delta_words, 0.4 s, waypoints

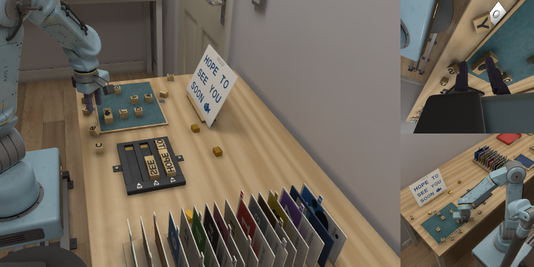R -299 578 936, 1 100 -2, 40 1 92, 30. Camera 632, 3 58 82, 100 -5 0

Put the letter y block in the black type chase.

R left 34 down 18 away 36 tipaway 1 ccw 8 close 1
